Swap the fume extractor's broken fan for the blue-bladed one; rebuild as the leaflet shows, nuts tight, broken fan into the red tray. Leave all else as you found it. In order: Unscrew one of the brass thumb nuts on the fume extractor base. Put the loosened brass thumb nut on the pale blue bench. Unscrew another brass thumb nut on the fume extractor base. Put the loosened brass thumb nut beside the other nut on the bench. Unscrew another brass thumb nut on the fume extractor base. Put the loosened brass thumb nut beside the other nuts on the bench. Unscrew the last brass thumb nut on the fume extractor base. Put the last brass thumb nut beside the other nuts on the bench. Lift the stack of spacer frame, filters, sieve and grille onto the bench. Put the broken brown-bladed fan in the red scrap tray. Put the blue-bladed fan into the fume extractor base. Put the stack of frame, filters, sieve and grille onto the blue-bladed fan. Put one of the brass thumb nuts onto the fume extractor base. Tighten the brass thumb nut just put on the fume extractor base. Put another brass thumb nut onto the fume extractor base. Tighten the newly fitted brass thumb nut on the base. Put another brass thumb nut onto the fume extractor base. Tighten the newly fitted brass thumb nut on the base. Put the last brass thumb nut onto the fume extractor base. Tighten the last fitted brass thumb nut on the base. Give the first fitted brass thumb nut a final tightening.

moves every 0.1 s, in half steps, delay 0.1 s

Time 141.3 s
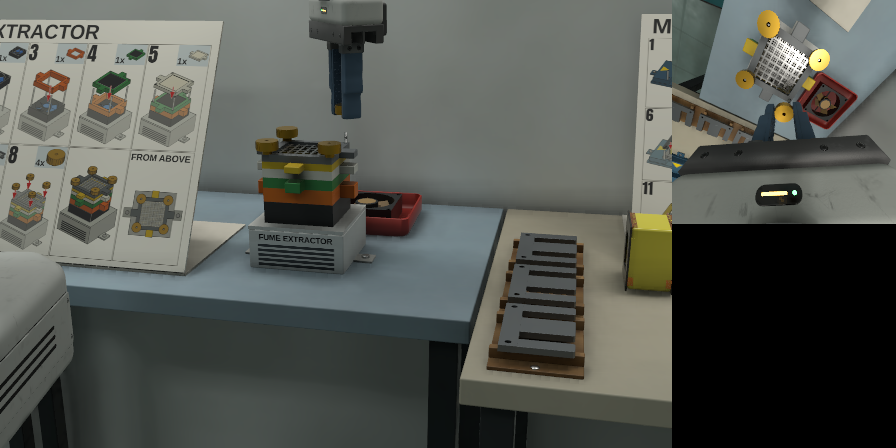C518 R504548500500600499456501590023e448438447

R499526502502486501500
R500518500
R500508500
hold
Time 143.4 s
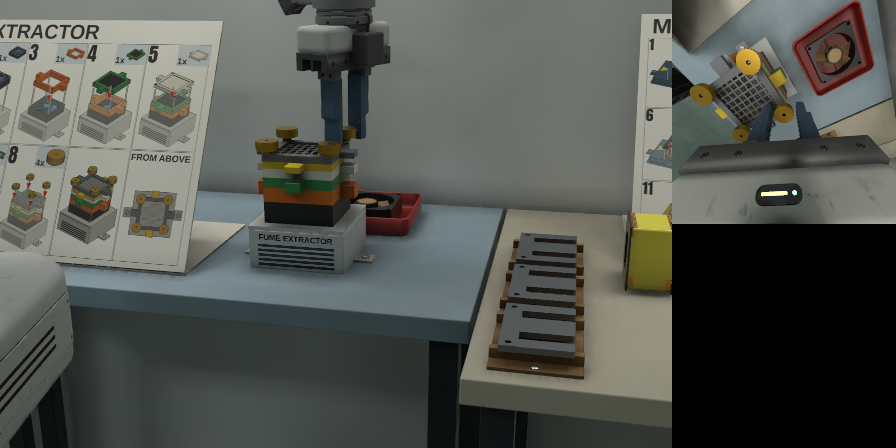C518 R504553501500600500566500575031e450440449

R484498526
R490498534
R508498538
R526498532
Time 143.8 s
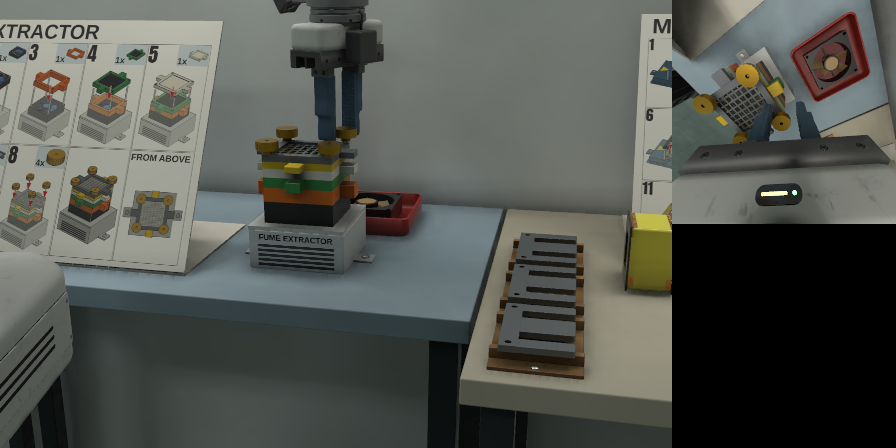C518 R502553505500600499566501575032e449441452

R535498521
R534500500
R537500484
R533500470
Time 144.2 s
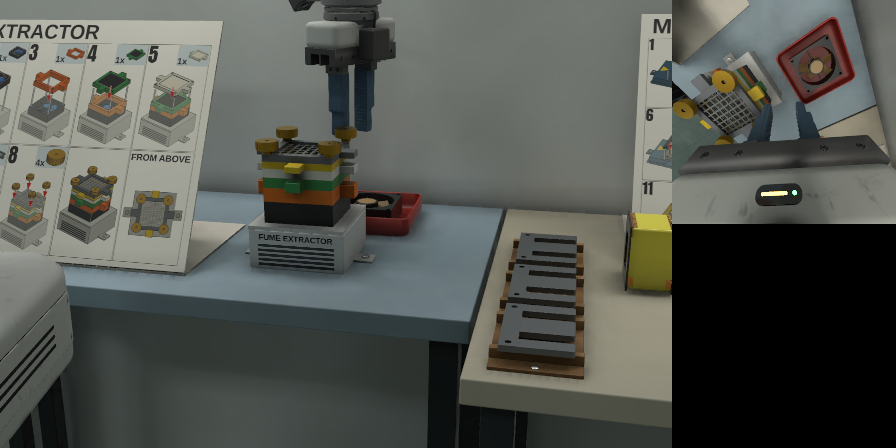C518 R508553510500600500566500575030e453444454

R525500467
R508500465
R492500462
R477500465
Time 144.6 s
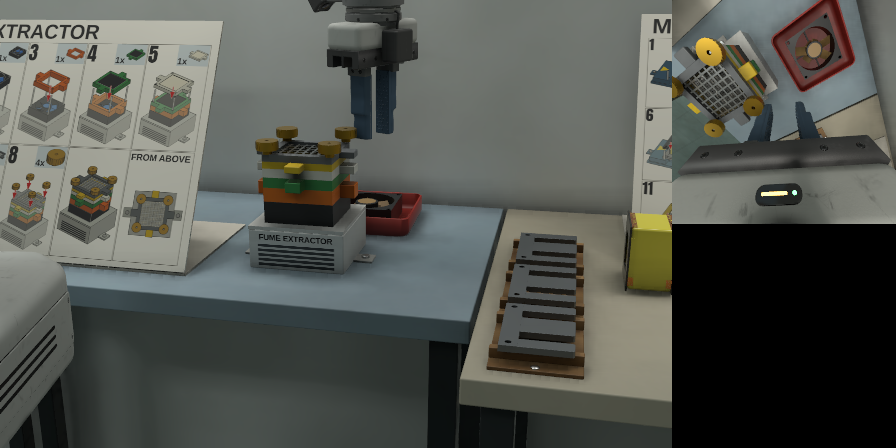C518 R512553505500600501566499575030e455444452

R467500477
R460498498
R457498517
R463498532
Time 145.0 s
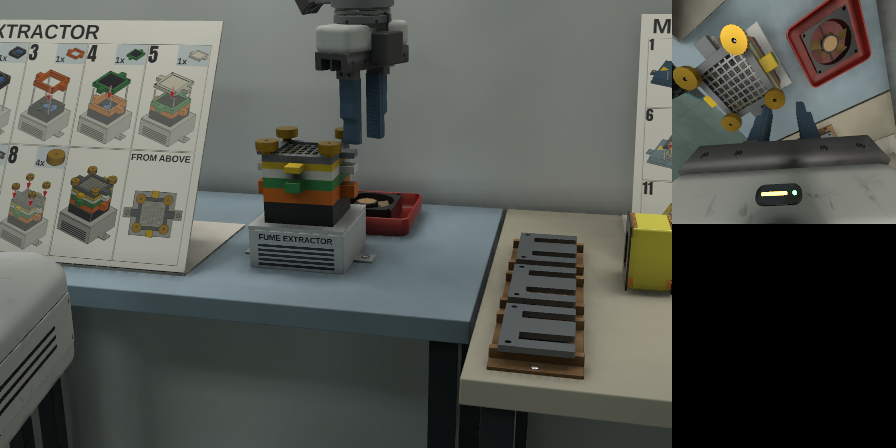C518 R508553499500600500565500576032e452441449

R476500532
R490500534
R506500536
R524500533
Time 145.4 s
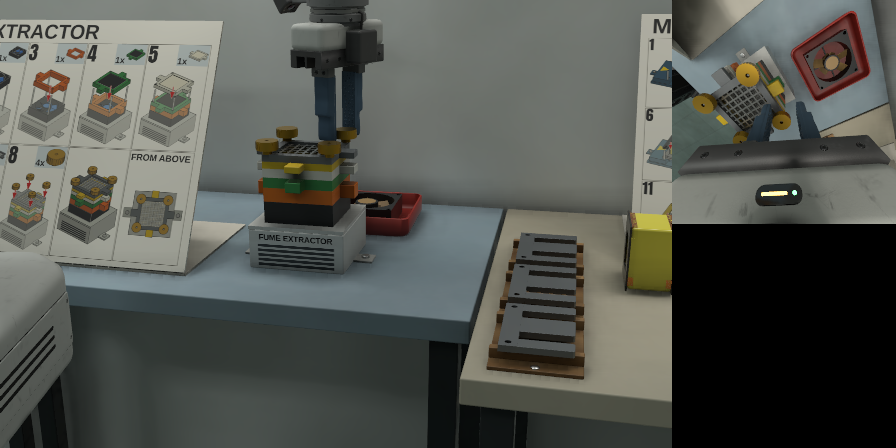C518 R502553506500600499566501575032e450442453

R535500521
R536498501
R537498484
R533498470
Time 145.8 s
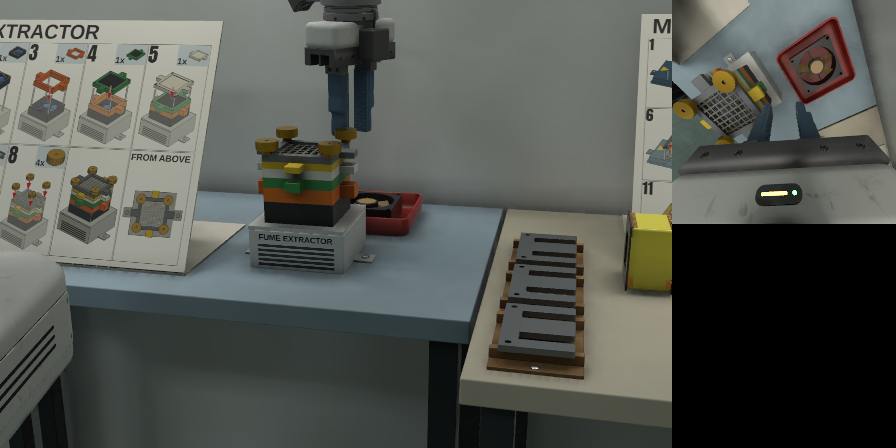C518 R508553510500600500566500575030e453445454

R525498467
R508498465
R492498462
R476498467
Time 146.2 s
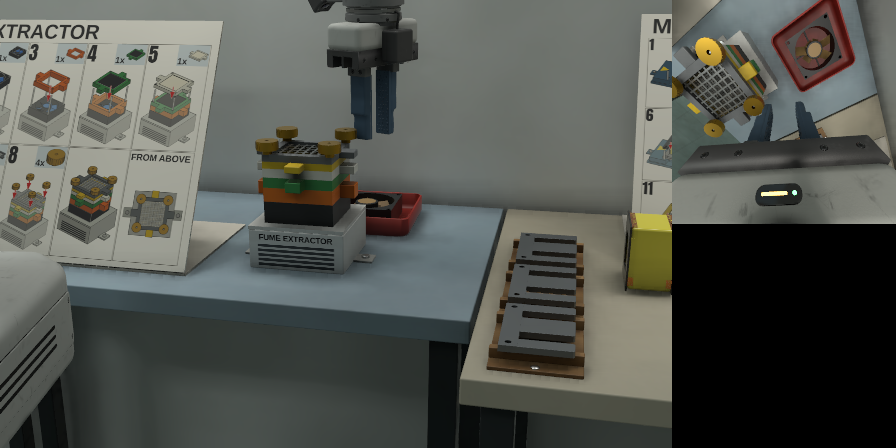C518 R512553505500600501566499575030e455444452

R467498477
R460498498
R457498517
R463498532
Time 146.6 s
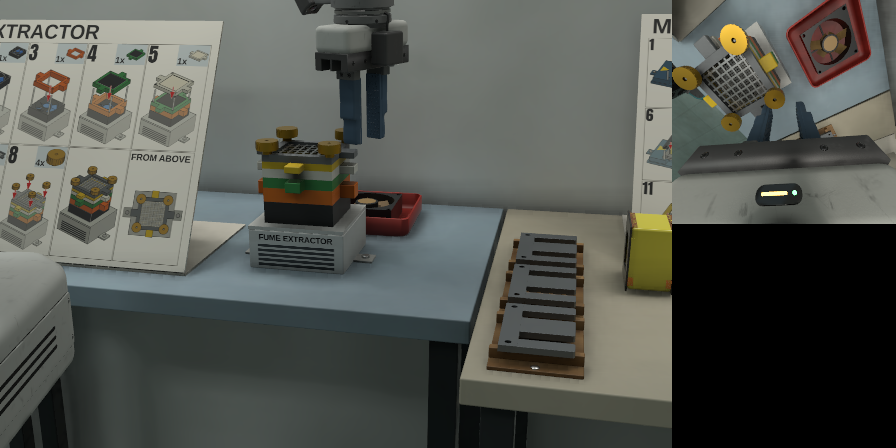C518 R508553499501600500565500576032e452441449

R475498533
R490498534
R508500538
R525500539
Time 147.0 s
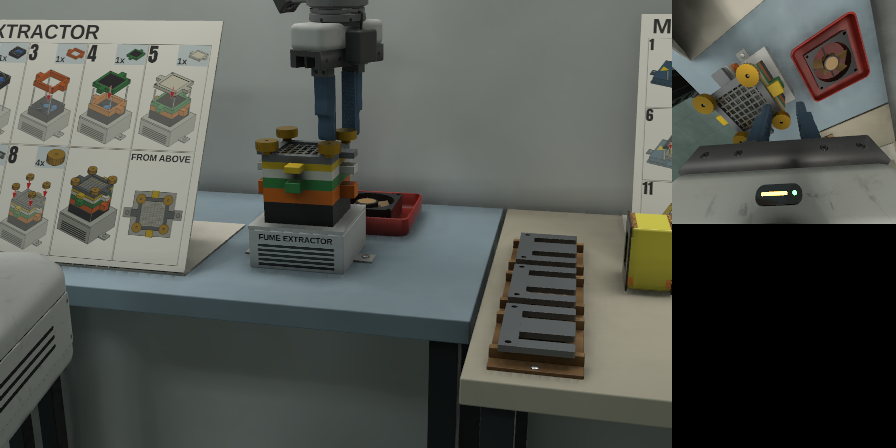C518 R502553506500600499566501575032e450442453

R537500534
R536500510
R539500488
R537498471
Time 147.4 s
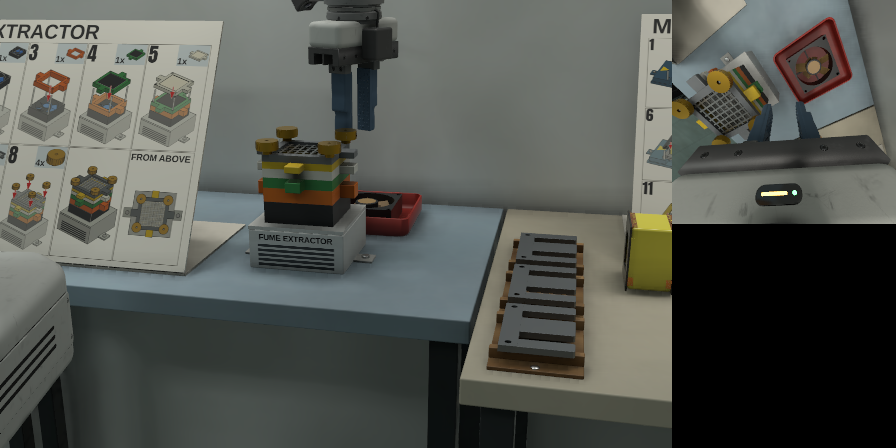C518 R509553510500600500566500575031e454445455

R531500463
R512500458
R492500457
R472498461
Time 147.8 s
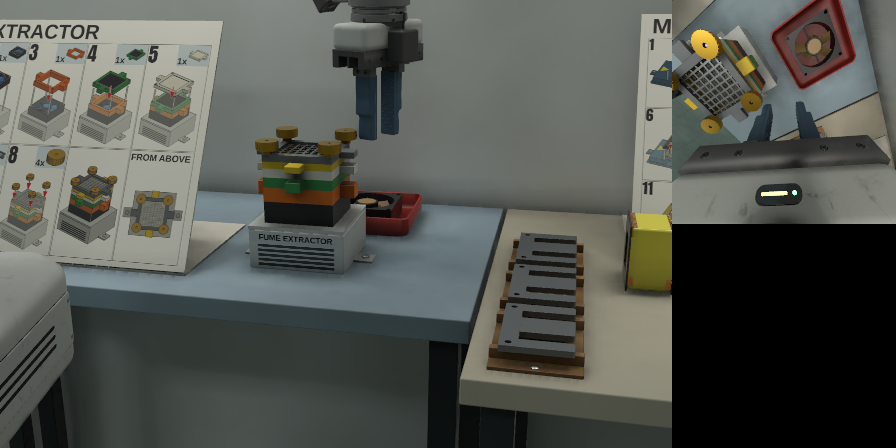C518 R514553504500600500566500575031e456445452

R461498472
R459498497
R462500515
R477500518
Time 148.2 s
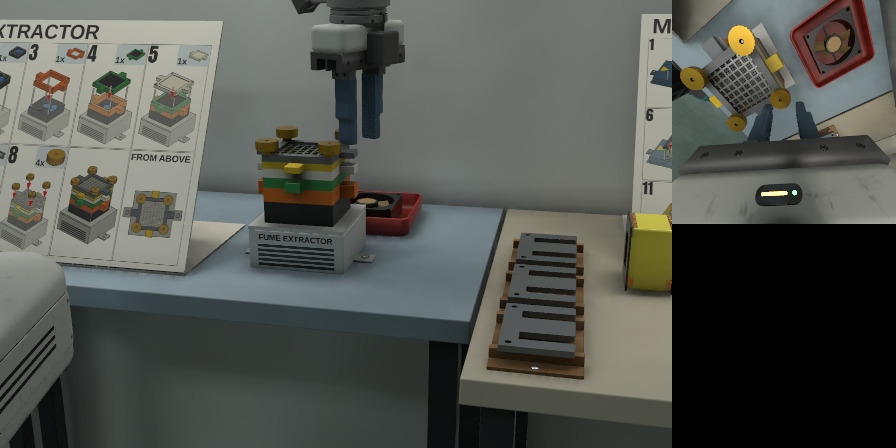C518 R507553499500600500566500575031e451440448

R491500508
hold
hold
R500500500500500500469
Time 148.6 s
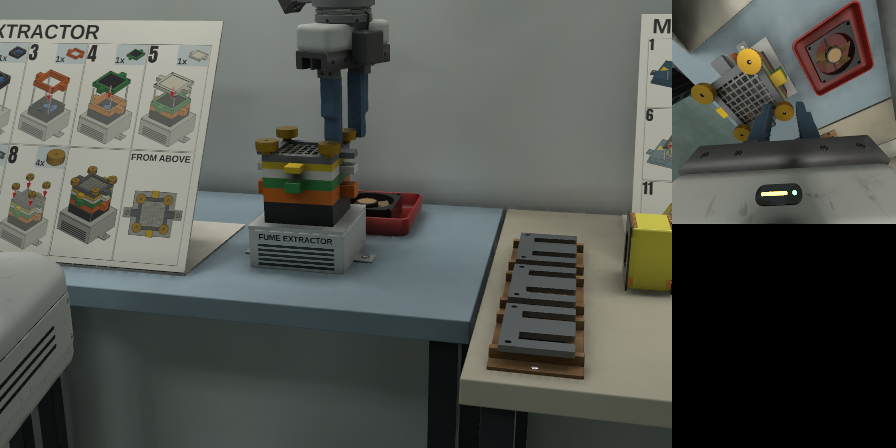C518 R504553501500600500566500575031e450440449

hold
hold
hold
R500500500500508500500
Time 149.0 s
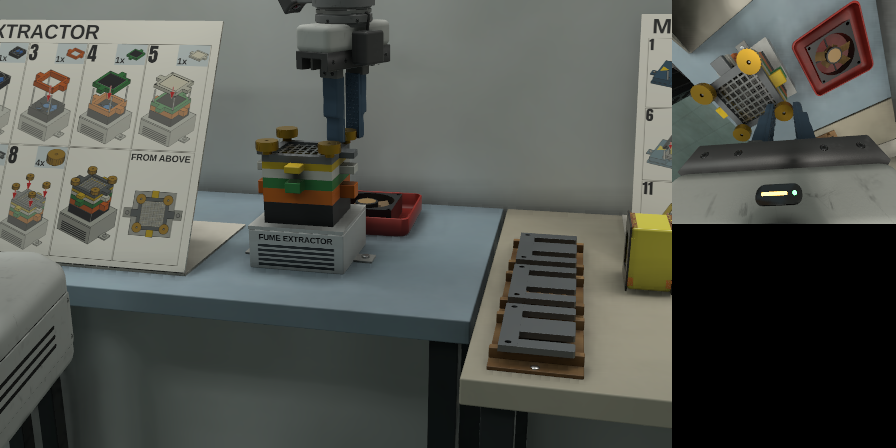C518 R504553501500600500566500575023e450440449

R500500500500546500500
R500500500500588500500
R500500500500610500500
R500500500500616500500
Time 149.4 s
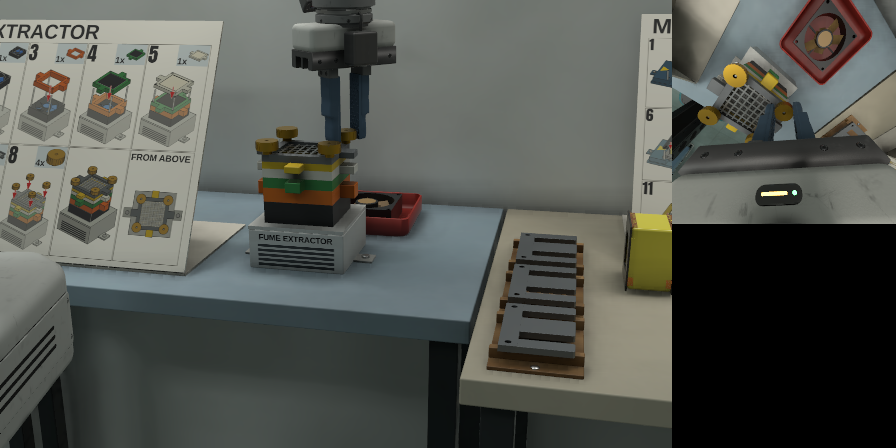C518 R504553501500600500590500543023e450440449

R500500500501616498500
R500500500501616498500
R500500500501616498500
R500500500501616498500
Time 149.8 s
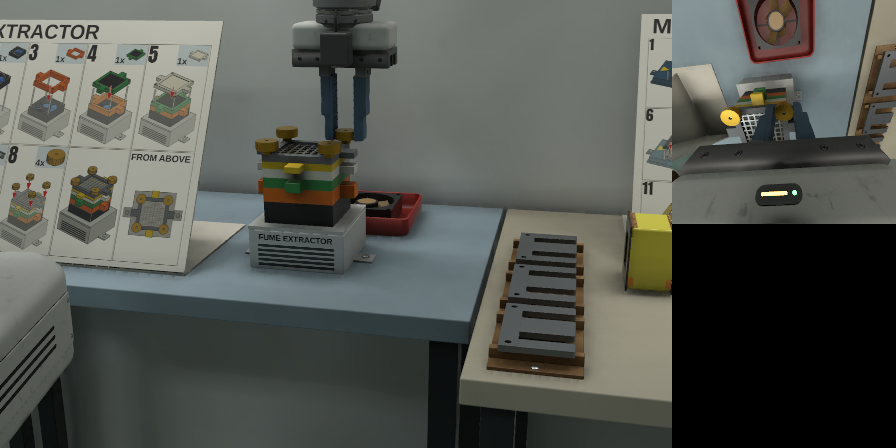C518 R504553501500600500593500462023e450440449

R500500500501616498500
R500500500501618498500
R498500499500618500500
R498500499500618500500
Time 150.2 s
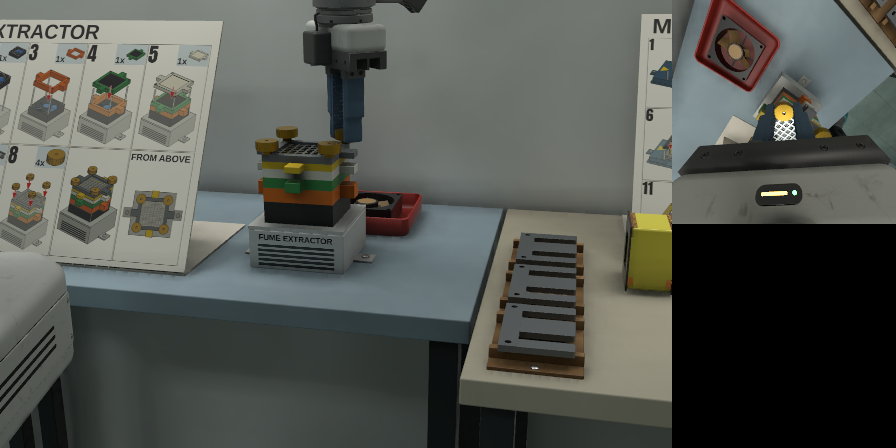C518 R504553501500600500525500403023e450440449

R500500500500618500500
R500498500500618500500
R500498500501618498500
R500498500501618498500
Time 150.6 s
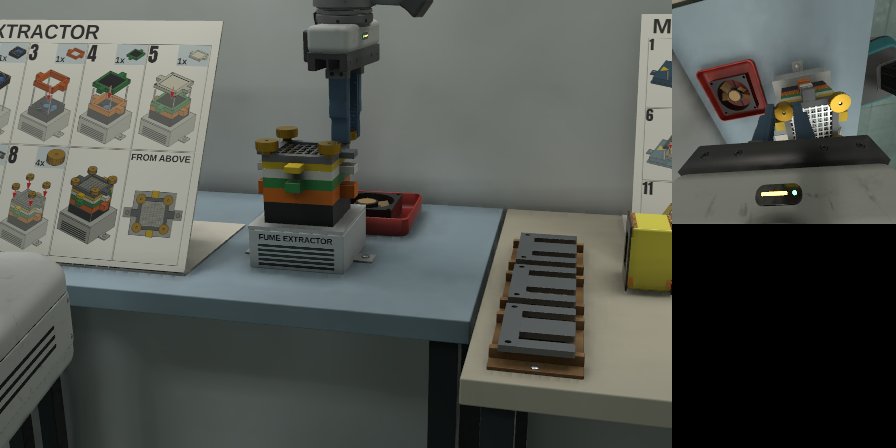C518 R504553501500600500455500411023e450440449

R500498500501618498500
R500498500500620500500
R500498500500620500500
R500498500501612498500
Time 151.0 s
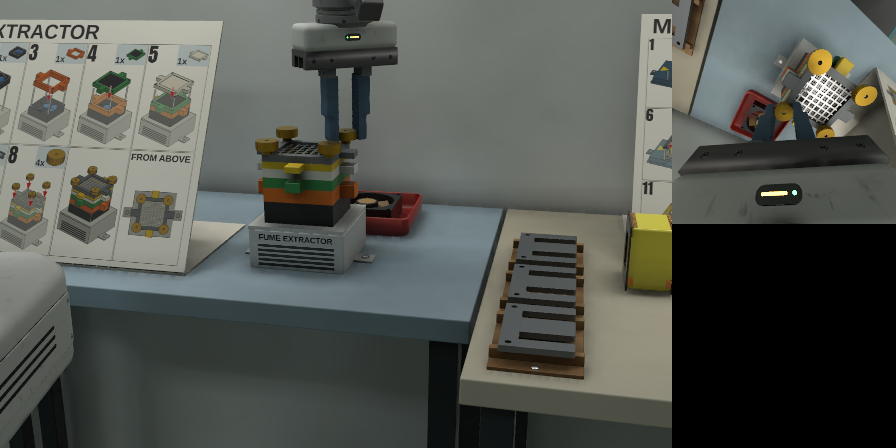C518 R504553501500600499404500473023e450440449

R500498500501574498500
hold
R500500500500506500500
R500500500500502500500
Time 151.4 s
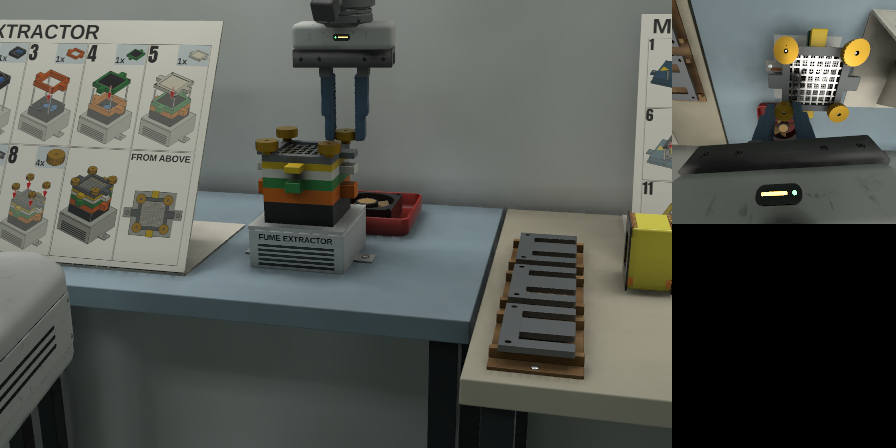C518 R504553501500600500401500515023e450440449

hold
R500500500500500500513
hold
hold
hold
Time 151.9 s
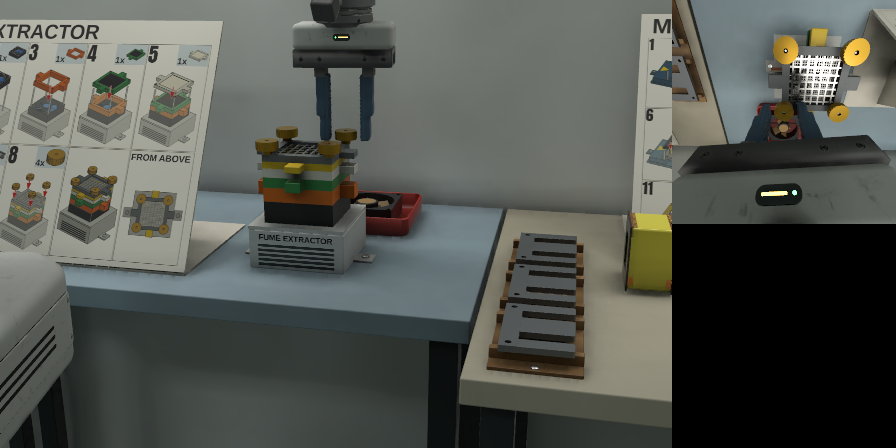C518 R504553501500600500401500515036e450440449

R498496499
R498484499500488500500
R497474500500470500500
R493476502500438500500
R486484504500410500500
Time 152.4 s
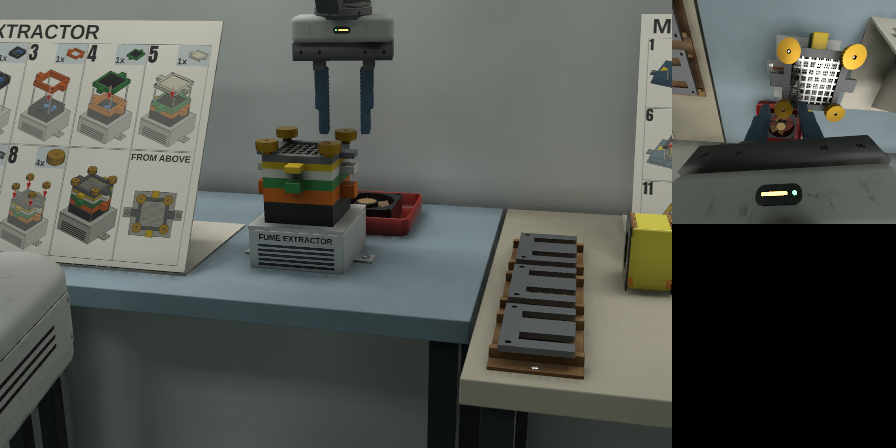C518 R503551501500600500400500506036e449439448

R479490506500394500500
R476494506500390500500
R474496507499388502500
R474496507499388502500
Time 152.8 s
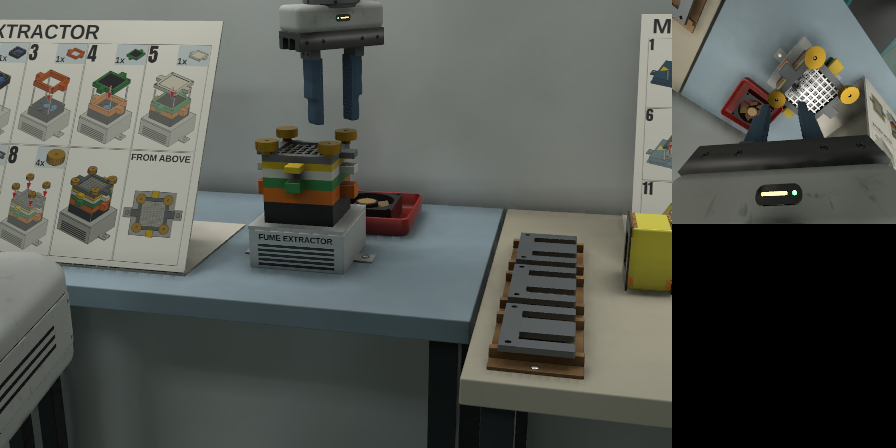C518 R500548502500600500420501440036e446438447

R474496507500390500500
R476496506500390500500
R476496506500390500500
R475496508499388502500
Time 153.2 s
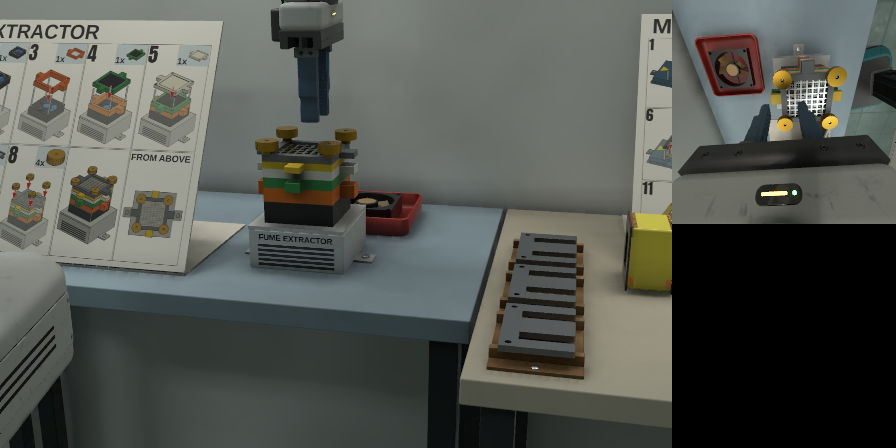C518 R494547503500600500497500400036e442436447

R474496507500388500500
R476498506500390500500
R478502505500390500500
R482506503497390500500
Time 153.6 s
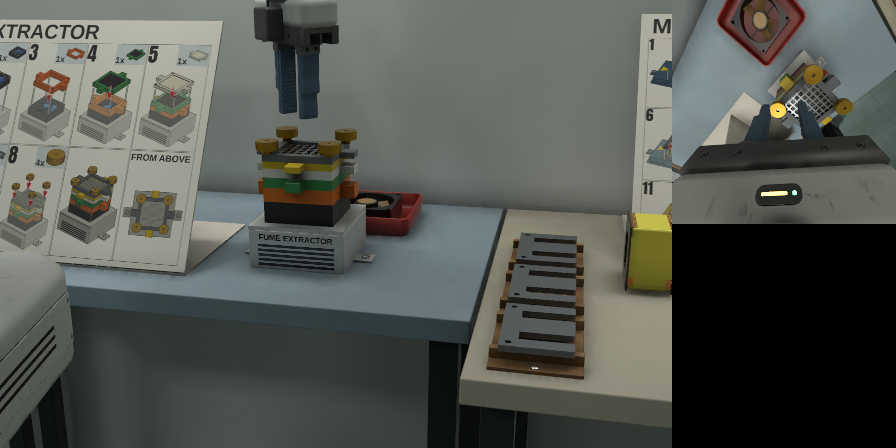C518 R489547505500600500569500427036e440435447

R487512503498390499500
R493518502500396500500
R497526500500430500500
R500530500500468500500
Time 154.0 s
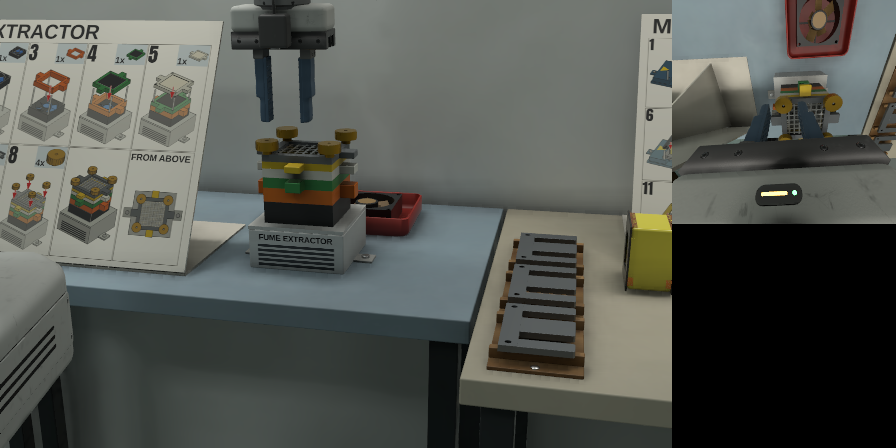C518 R486549505500600500599500487036e440435448

R500520500
R500508500500498500500
hold
hold
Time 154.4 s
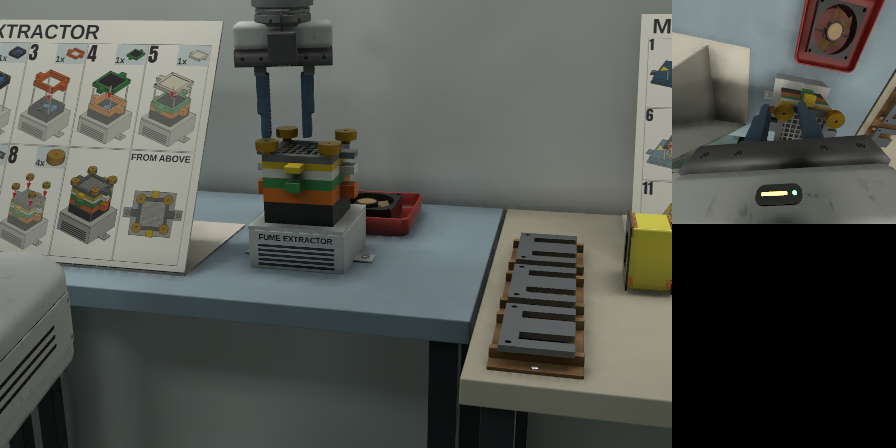C518 R486553506500600500600500501036e441437449

R500500500500500500464
hold
hold
hold
hold
